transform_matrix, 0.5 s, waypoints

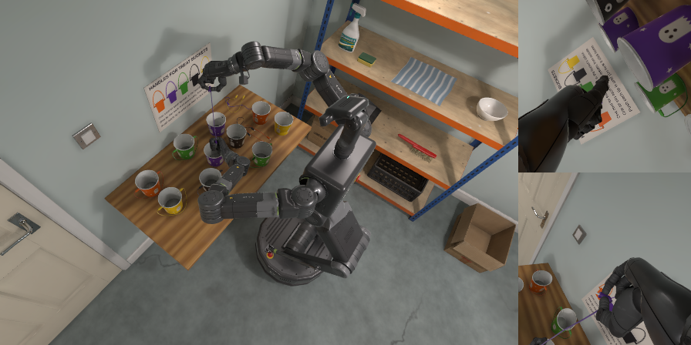R 532 139 1349, 25 18 -95, 78 55 31, 0, tips 17 36 106, 19 54 109, 6 45 62, -10 43 56, -22 42 51. L 565 173 993, 86 50 -12, -50 87 0, 0, tips 59 -98 79, 21 -42 63, 5 -40 64, -10 -38 59, -24 -37 54. Base. Camera -79 730 2143, 26 -45 -85, -80 -60 7
right matrix: -0.576 0.778 0.252 0.532 0.817 0.549 0.176 0.139 -0.002 0.307 -0.952 1.349; gripper: 0.000; thumb: 0.017 0.036 0.106; index: 0.019 0.054 0.109; middle: 0.006 0.045 0.062; ring: -0.010 0.043 0.056; little: -0.022 0.042 0.051
left matrix: -0.106 -0.501 0.859 0.565 -0.061 0.866 0.497 0.173 -0.992 0.000 -0.123 0.993; gripper: 0.000; thumb: 0.059 -0.098 0.079; index: 0.021 -0.042 0.063; middle: 0.005 -0.040 0.064; ring: -0.010 -0.038 0.059; little: -0.024 -0.037 0.054
base: 0.000 0.000 0.000

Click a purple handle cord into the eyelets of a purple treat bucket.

right matrix: -0.576 0.778 0.252 0.533 0.817 0.548 0.176 0.139 -0.001 0.308 -0.952 1.343; thumb: 0.018 0.049 0.099; index: 0.022 0.039 0.097
left index: 0.021 -0.042 0.064; little: -0.024 -0.037 0.055
